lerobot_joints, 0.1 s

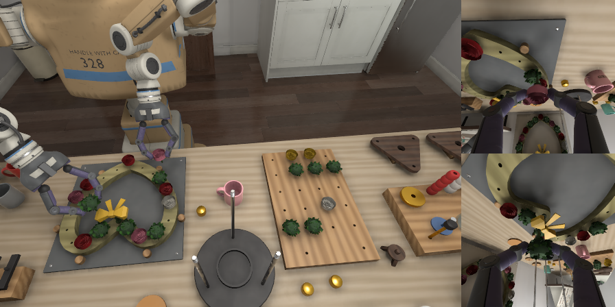R joints 111 12 -109 78 -45 11 20, 542 -22 143, 32 46 -83, -82 57 0, 30, tips 0 -23 145, 0 24 146. L joints 128 4 -115 133 -71 -16 126, 392 130 121, 56 1 -83, 0 100 0, 30, tips 0 22 145, 0 -24 146. Torso joints 408. Base. Camera 833 292 655, -61 6 -79, 11 99 -1
{"right_j1.pos": 110.8, "right_j2.pos": 12.0, "right_j3.pos": -108.8, "right_j4.pos": 78.2, "right_j5.pos": -44.7, "right_j6.pos": 11.0, "right_j7.pos": 19.6, "right_grip.pos": 24, "right_thumb_x.pos": 0.0, "right_thumb_y.pos": -22.6, "right_thumb_z.pos": 144.9, "right_index_x.pos": 0.0, "right_index_y.pos": 23.9, "right_index_z.pos": 146.1, "left_j1.pos": 127.9, "left_j2.pos": 4.3, "left_j3.pos": -114.8, "left_j4.pos": 133.4, "left_j5.pos": -71.2, "left_j6.pos": -16.0, "left_j7.pos": 126.4, "left_grip.pos": 23, "left_thumb_x.pos": 0.0, "left_thumb_y.pos": 22.3, "left_thumb_z.pos": 145.0, "left_index_x.pos": 0.0, "left_index_y.pos": -24.0, "left_index_z.pos": 145.9, "t1.pos": 407.5, "forward.pos": 0.0, "left.pos": 0.0, "turn_left.pos": 0.0}

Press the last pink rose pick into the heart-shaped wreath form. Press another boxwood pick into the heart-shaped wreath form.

{"right_j1.pos": 110.8, "right_j2.pos": 11.8, "right_j3.pos": -108.8, "right_j4.pos": 78.0, "right_j5.pos": -44.8, "right_j6.pos": 11.0, "right_j7.pos": 19.6, "right_grip.pos": 12, "right_thumb_x.pos": 0.0, "right_thumb_y.pos": 7.8, "right_thumb_z.pos": 130.3, "right_index_x.pos": 0.0, "right_index_y.pos": -20.2, "right_index_z.pos": 121.2, "left_j1.pos": 127.9, "left_j2.pos": 4.5, "left_j3.pos": -114.8, "left_j4.pos": 133.5, "left_j5.pos": -71.1, "left_j6.pos": -16.2, "left_j7.pos": 126.3, "left_grip.pos": 12, "left_thumb_x.pos": 0.0, "left_thumb_y.pos": -7.6, "left_thumb_z.pos": 131.0, "left_index_x.pos": 0.0, "left_index_y.pos": 20.0, "left_index_z.pos": 120.8, "t1.pos": 407.5, "forward.pos": 0.0, "left.pos": -24.6, "turn_left.pos": 0.1}
